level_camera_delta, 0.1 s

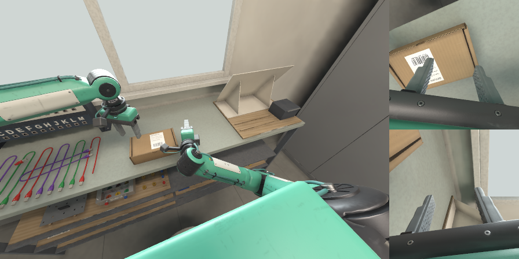R -34 422 426, -10 22 97, -7 -97 21, 60. L -258 383 356, 1 100 0, -98 1 20, 60. Base. Head -20 45. Camera 1355, 0 71 71, 100 0 0

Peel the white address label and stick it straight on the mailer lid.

R500500500500500500500 L481486494500500500500 B500500500
